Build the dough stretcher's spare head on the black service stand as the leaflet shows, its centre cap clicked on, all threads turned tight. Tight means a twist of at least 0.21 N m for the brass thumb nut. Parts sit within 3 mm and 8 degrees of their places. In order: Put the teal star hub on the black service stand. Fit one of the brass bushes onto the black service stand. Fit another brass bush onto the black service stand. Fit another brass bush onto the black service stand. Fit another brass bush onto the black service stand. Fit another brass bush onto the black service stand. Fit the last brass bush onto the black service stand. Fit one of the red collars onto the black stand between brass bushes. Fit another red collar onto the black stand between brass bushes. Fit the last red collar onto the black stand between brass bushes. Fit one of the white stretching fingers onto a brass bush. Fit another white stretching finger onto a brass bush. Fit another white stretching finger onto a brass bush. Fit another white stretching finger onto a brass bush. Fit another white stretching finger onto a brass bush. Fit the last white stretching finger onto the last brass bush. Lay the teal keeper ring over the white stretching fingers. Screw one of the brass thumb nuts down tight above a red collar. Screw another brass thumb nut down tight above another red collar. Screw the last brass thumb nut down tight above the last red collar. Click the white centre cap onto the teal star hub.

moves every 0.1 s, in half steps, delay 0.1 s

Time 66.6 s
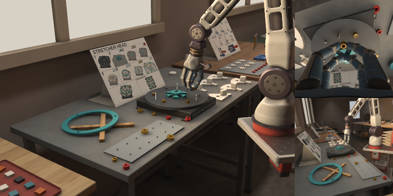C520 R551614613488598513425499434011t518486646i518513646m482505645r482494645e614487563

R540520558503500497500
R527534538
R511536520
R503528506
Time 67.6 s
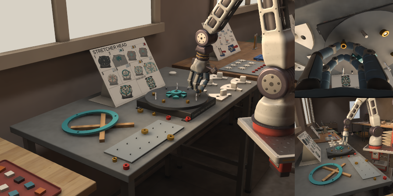C520 R558622622489598514425501434011t518486646i518513646m482505645r482494645e610488570

R499508501
R500510500
R500510500
R500510500
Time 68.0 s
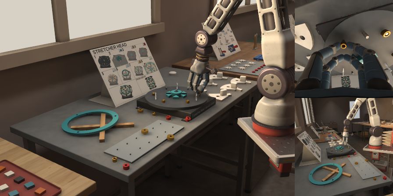C520 R557623622489598514425501434011t518486646i518513646m482505645r482494645e608489571

R500510500
R500510500
R500508500
R500508500
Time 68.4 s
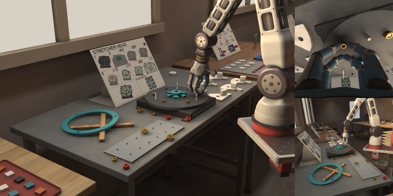C520 R557625622489598514425501434011t518486646i518513646m482505645r482494645e607489572

R500510500
hold
R500500500
hold
hold
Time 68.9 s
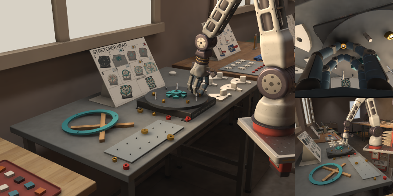C520 R557626622489598514425501434011t518486646i518513646m482505645r482494645e606489573

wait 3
Rt500508497i500488496m500491496r500509496
Rt500503499i500496499m500497499r500503499
Rt500499500i500501500m500501500r500499500
hold
Ri500501500
Rt500499500i500501500m500501500r500499500
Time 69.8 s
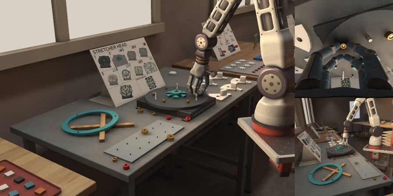C520 R557626622489598514425501434014t518484647i518514646m482507646r482492646e606489573

Rt500497500i500503500m500503500r500497500
Rt500494500i500507500m500508500r500492500
Rt500494500i500507500m500510501r500490501
Rt500495500i500507500
R500498500t500498500m500505501
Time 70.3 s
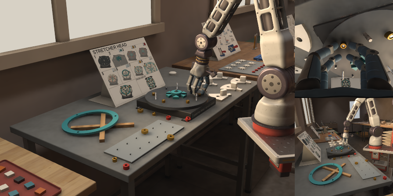C520 R557626622489598514425501434027t518478647i518521646m482516646r482483646e606489573

R501482499t500501500r500498500
R497464494t500504500i500498500r500498500
R482448476500494500500t500503499i500496499m500496498r500504498
R464446452500486500500t500504498i500493498m500493497r500507497
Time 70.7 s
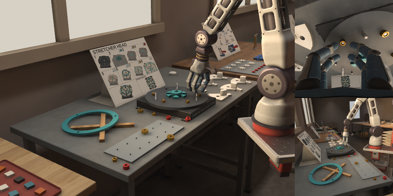C520 R556619620489598514426501433025t518480646i518521646m482518646r482482646e611488568

R450464426500478500500t500502499i500495499m500496499r500504499
R437488410499472501500t500499501i500500501m500503501r500498501
R433502403499468501500i500503502m500507502r500493502
R432508402499464501500t500498501
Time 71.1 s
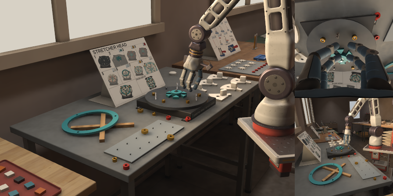C520 R545614604487598512438501421021t518481646i518518646m482516646r482485645e613487562

R432512402499460501500
R430512403497460500500
R430512403497458500500
R430512400499456501500
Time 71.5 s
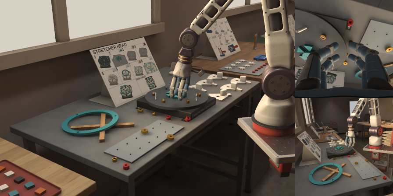C520 R530617582484598508464501407024t518480647i518520647m482520647r482480646e607487560

R430512400499454501500
R430512403497454500500
R430512403497454500500
R430512403499452501500
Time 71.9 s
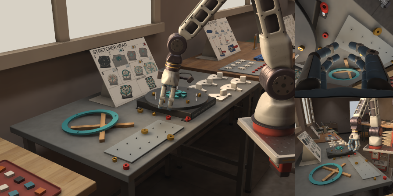C520 R514619557483599501501501400024t518480647i518520647m482520647r482480646e593491555

R429512402499452501500
R429510402499454501500
R430512403499456501500
R430512403499456501500
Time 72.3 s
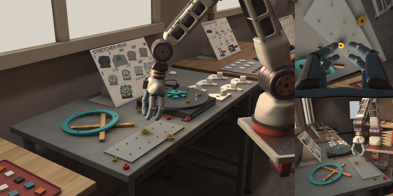C520 R501621538484599496532501405024t518480647i518520647m482520647r482480646e583495550

R430512403497458500500
R430510403499460501500
R430510403499462501500
R430510403499464501500
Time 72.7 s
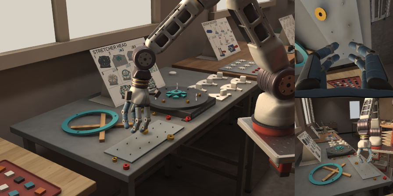C520 R485624514486599490562501422024t518480647i518520647m482520647r482480646e567505539

R434512410499468501500
R443512419500474500500
R454514433500480500500
R462516447499486501500
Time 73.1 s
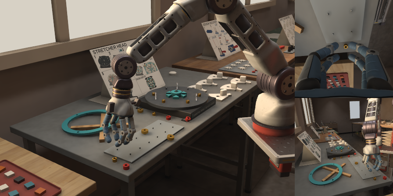C520 R473627495489599488577501436024t518480647i518520647m482520647r482480646e556515530

R476516467499492501500
R489518483499496501500
R494512494499498501500
hold
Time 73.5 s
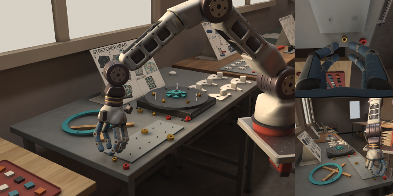C520 R469631490489599487580501440024t518480647i518520647m482520647r482480646e552519527

hold
hold
R503514500
R506528497499500499500
R504534499
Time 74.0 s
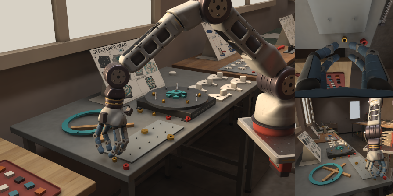C520 R470634490490598486580500440024t518480647i518520647m482520647r482480646e552520527

R500530500
R500524500
R500518500
hold
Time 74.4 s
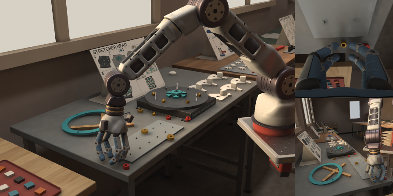C520 R470639490490598486580500440024t518480647i518520647m482520647r482480646e550523526

hold
Rt500502500i500498500m500498500r500501500
Rt500505500i500494500m500495500r500504500
Rt500505500m500495500
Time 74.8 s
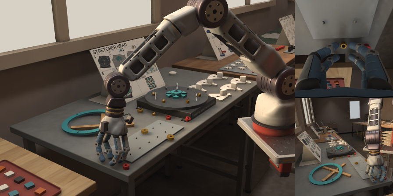C520 R470639490490598486580500440020t518482647i518518647m482518647r482481646e550523526

Rt500505500i500494500m500495500r500504500
Rt500505500i500494500m500495500r500504500
Rt500500499i500499499m500495500r500504500
Rt500499499m500495500r500504500
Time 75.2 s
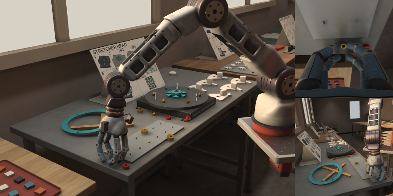C520 R470639490490598486580500440013t518486647i518514648m482513647r482485646e550523526

R500502500m500495500r500504500
Ri500499500m500495500r500504500
Ri500500501m500495500r500505500
Rt500499500r500505500
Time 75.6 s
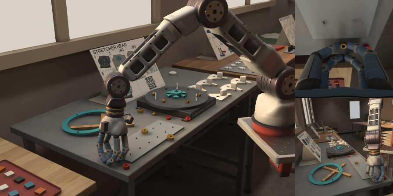C520 R470639490490598486580500440015t518484646i518514647m482506647r482491646e550523526

Rr500505500
Rt500502499i500496498m500496498r500503498
Rt500507498i500490496m500490495r500508496
Rt500510497i500485494m500484492r500513493
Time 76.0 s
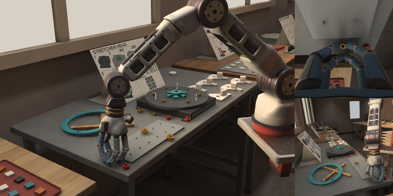C520 R470639490490598486580500440013t518484646i518513646m482505647r482493646e550523526

Ri500487495m500487493r500512494
Rt500505499i500493498m500492497r500507497
R500494500t500504499i500495498m500494497r500505498
R500490500i500494498
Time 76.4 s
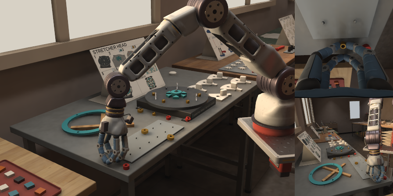C520 R470639490490598486580500440012t518485646i518512646m482504646r482493646e550523526

R500482500m500493497
R500478500
R500474500
R500478500
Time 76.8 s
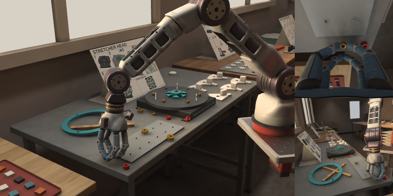C520 R470635490490598486580500440012t518485647i518513646m482505646r482492646e551521527

R500486500
hold
hold
hold
R503484506
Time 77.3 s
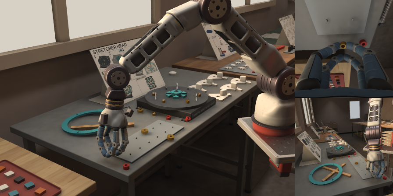C520 R470633490490598486580500440012t518485647i518513646m482505646r482492646e552520527

R507470518500502500500
R515464550500506500500
R526472581501510499500
R536476602500512500500
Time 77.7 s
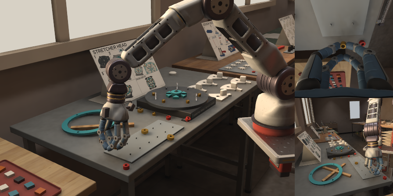C520 R472627498489598486578500437012t518485647i518513646m482505646r482492646e557513533

R539484611501514501500
R540486615501518501500
R540488615500518500500t500506497i500493497m500492496r500508496
R539488616501518499500t500507497i500491497m500490496r500509496
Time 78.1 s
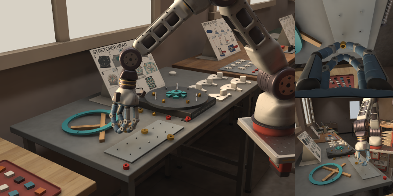C520 R480623523487598488570500428012t518485647i518513646m482505646r482492646e566505545

R539488616501520499500m500489495r500510496
R539488614501520501500t500507497i500489496m500488494r500511495
R539488614501520501500t500508497i500488495m500487494r500512495
R540488615501522499500i500487495
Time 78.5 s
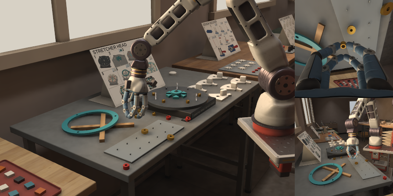C520 R488620548484598490559501419011t518486646i518513647m482504646r482493646e574499556

R539488616501522499500t500509496i500486494m500486492r500514493
R537488615503522500500
R539488614503522500500
R539486614501522501500m500486493
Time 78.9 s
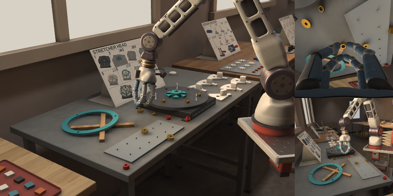C520 R496618574483598493544501410011t518486646i518512646m482504646r482493646e581496564

R540488615501520501500
R539488616503520500500
R537488615501520499500
R537488615501520499500
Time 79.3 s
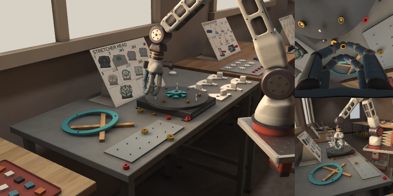C520 R504615600481598496530502404011t518486646i518512646m482504646r482493646e586495573

R539488614503520500500
R539488614501518501500
R539490614501516501500
R536496608503514500500
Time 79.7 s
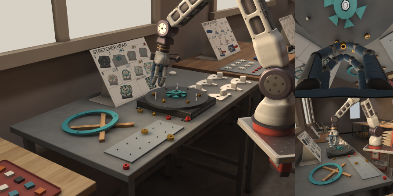C520 R511613622480598498517502402011t518486646i518512646m482504646r482493646e588496579

R533506596501514499500
R523522572501510499500
R515536550503508500500
R507538524
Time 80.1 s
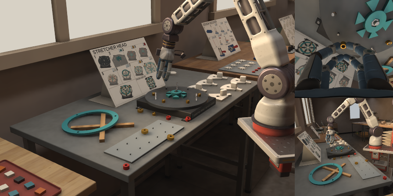C520 R518615644480598501507502400011t518486646i518512646m482504646r482493646e587500591

R503530509500502500500
R500516500
hold
hold
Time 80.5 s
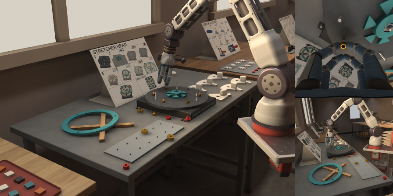C520 R519621646480598501505502400011t518486646i518512646m482504646r482493646e586501593

R499500499
hold
hold
R501502501497500500500
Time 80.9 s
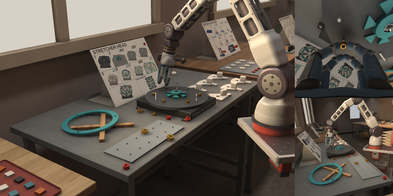C520 R518621646480598501505503400011t518486646i518512646m482504646r482493646e586501593

R503506503490500501500
R503510503490500501500
R501510501
R500508500499500501500
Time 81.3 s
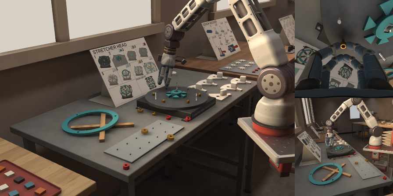C520 R519622646480598496505497400011t518486646i518512646m482504646r482493646e585503595

R500510500
R500510500
R500510500
R500508500
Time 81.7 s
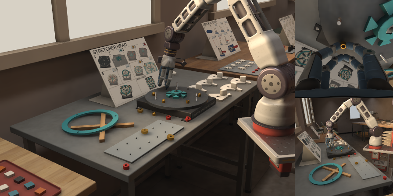C520 R519624646479598496505497400011t518486646i518512646m482504646r482493646e585504596

R500508500
R500510500
R500510500
R500506500
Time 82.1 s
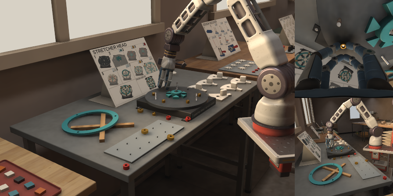C520 R519627646479598496505497400011t518486646i518512646m482504646r482493646e584504597

hold
R500502500
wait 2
Rt500505498i500493497m500493497r500507497
Rt500500501i500499500m500499500r500501500
Rt500499500i500501500m500501500r500499500
hold
Rt500499499i500500499m500501499r500499499
Rt500498500i500501500
Rt500494500i500505500m500505500r500495500
Rt500492501i500506501m500509501r500491501
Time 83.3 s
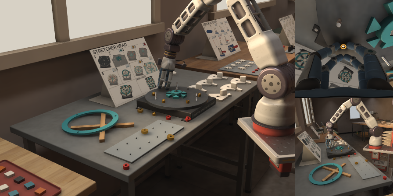C520 R519627646479598496505497400014t518484645i518514646m482506646r482491646e584504597

R500502500t500492502i500507501m500512501
Rt500493501r500494500
R500492500t500494501i500504500m500505500r500497500
R500476500t500497501i500501500
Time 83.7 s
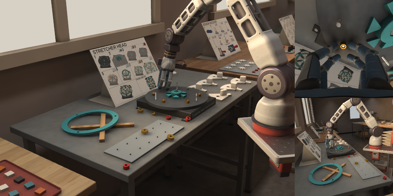C520 R519627646480598496505497400028t518477646i518520647m482518647r482482646e584504596

R494458486499496499500t500504501i500499500
R486444463500492497500t500505500i500498500
R475450438501484496500t500502499i500496499m500498499r500502499
R467470412501474493500t500502500i500500499m500502500r500498500
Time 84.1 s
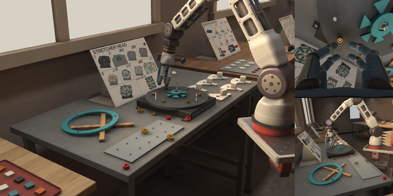C520 R517617641481598496510497401026t518478647i518520647m482519647r482481646e586500589

R460490399502468490500t500501500i500501500m500502500
R460500394503466492500
R460506394504464490500
R459506395504462490500
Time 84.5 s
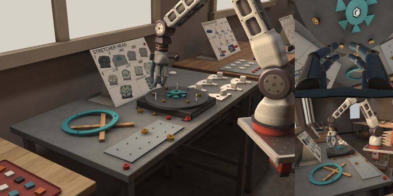C520 R509615618489599494533498406025t518479647i518520646m482520647r482480646e582498579

R459510395504462490500
R460512394506462492500
R463522402506466494500
R468538419504472496500
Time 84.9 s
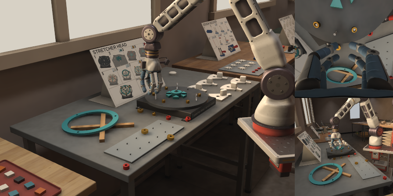C520 R501617595497600497559500419025t518479647i518520646m482520647r482479646e575500570

R477550442503478494500
R488554467503484497500
R496548487501488499500
R500536494
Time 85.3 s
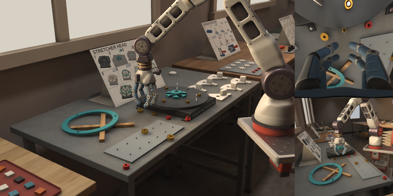C520 R497628584501600500570500429025t518479647i518520646m482520647r482479646e567504568

R499522499
hold
hold
R500500500
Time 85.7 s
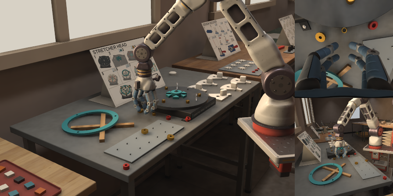C520 R497632584501600500571499430025t518479647i518520646m482520647r482479646e566505568

hold
R504504504500498500500
R511510509
R517518514501496501500
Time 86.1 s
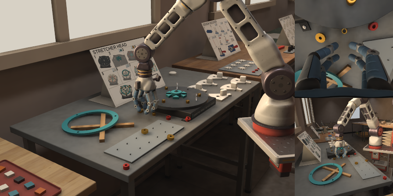C520 R498633585501600500572499431025t518479647i518520646m482520647r482479646e566505568

R521524516501496501500
R520522517
R517520514
R513516510
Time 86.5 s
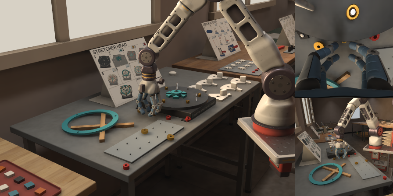C520 R502638588500600500573500432025t518479647i518520646m482520647r482479646e566506571

R510514507
R506508506
hold
hold
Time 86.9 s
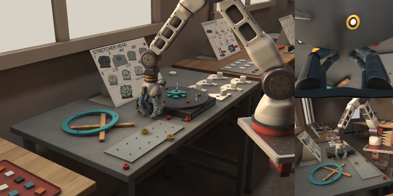C520 R504640590500600500573500432025t518479647i518520646m482520647r482479646e565506572

R500502500t500502500i500499500m500498500r500501500
Rt500505500i500495500m500495500r500504500
Rt500505500
Rt500505500i500495500m500495500r500504500
Rt500505500i500495500m500495500r500504500
